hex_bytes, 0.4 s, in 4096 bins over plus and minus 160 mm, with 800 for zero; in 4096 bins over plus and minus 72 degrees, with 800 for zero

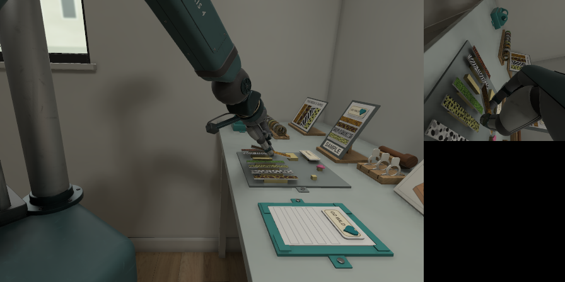R 156 194 598, 52 85 1, 20 -13 97, 3, tips 15 33 124, 16 60 126, 7 43 70. Base. Camera 1107, 1 28 96, 100 -2 0

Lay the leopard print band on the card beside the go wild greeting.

6053E97CF8C796CAA3FF5800800800800800800800800800800800800
